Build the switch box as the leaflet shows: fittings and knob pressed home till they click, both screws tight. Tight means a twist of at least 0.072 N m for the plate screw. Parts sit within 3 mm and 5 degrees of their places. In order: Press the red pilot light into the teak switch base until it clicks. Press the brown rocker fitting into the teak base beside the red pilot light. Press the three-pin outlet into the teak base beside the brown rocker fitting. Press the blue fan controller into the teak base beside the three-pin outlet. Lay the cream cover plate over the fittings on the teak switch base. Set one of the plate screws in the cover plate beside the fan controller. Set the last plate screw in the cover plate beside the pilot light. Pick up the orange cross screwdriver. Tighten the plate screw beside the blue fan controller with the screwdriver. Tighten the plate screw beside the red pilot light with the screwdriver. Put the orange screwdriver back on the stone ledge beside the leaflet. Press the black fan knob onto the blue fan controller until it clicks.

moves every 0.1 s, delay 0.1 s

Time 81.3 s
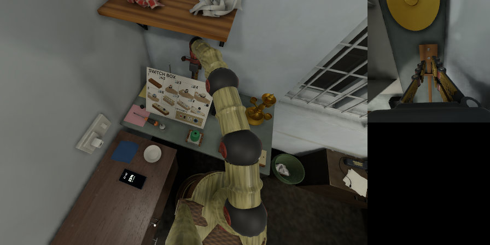C563 R516694436500600500534500594018e532595335

hold
hold
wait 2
R501502499
R501507499
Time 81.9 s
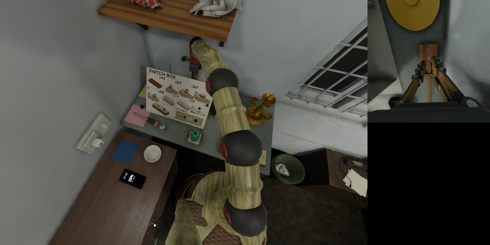C563 R516694436500600500534500594018e532595335

R501510499
R501509499
R500509498
R500509498
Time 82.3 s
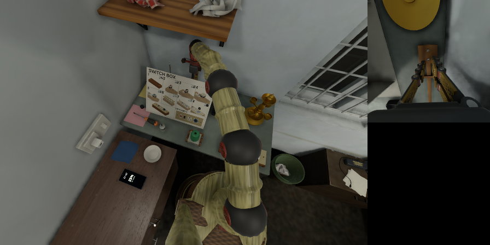C563 R516699436500600500534500594018e532597336

R500506498
R501503498
R501501498500500500491
R501501498500500500482
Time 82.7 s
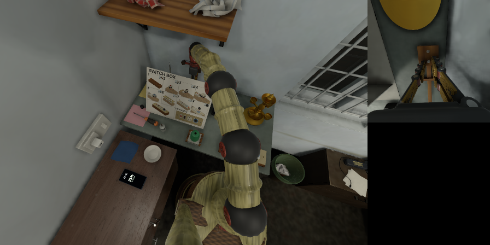C563 R516702436500600500534500594018e532599336

hold
hold
hold
hold
